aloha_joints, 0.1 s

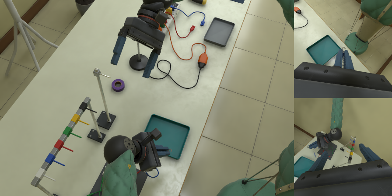R joints 122 49 -102 109 -33 42 -89, 711 -38 462, 8 87 -49, 69 31 66, 99. L joints 112 44 -114 116 -34 67 -95, 574 59 182, -53 -45 -71, -56 82 -10, 6. Torso joints 562. Camera 527 398 1079, 16 -49 -86, -95 -31 0
[1.955, 0.760, -1.989, 2.032, -0.587, 1.166, -1.663, 0.05, 2.134, 0.854, -1.779, 1.906, -0.570, 0.734, -1.548, 0.90, 0.562]

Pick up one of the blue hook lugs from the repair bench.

[1.934, 0.792, -1.908, 1.979, -0.429, 1.242, -1.704, 0.05, 2.114, 0.882, -1.785, 1.983, -0.551, 0.541, -1.473, 0.86, 0.562]
